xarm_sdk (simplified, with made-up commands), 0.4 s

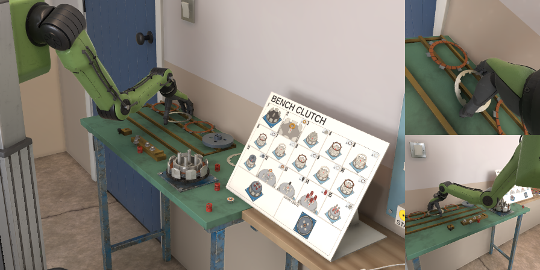R 642 -200 12, 0 3 -100, 99 -16 0, 96, tips 15 -9 123, 22 115 119, 4 115 120, -12 116 116. Base. Camera -1193 -1231 844, 82 41 -40, 45 -89 1
arm.set_servo_cartesian([642.3, -200.0, 11.6, -179.8, -1.7, 80.7])
arm.set_gripper_position(850)
arm.move_thumb(15.2, -8.7, 123.2)
arm.move_index(21.5, 114.6, 119.0)
arm.move_middle(4.0, 115.5, 120.5)
arm.move_ring(-12.5, 116.1, 116.3)
base.move(0.0, 0.0, 0.0)

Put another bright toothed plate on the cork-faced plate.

arm.set_servo_cartesian([642.4, -200.0, 11.6, -179.8, -1.6, 80.7])
arm.set_gripper_position(797)
arm.move_thumb(15.3, 0.3, 125.7)
arm.move_middle(3.9, 115.4, 120.5)
arm.move_ring(-13.0, 115.6, 116.5)
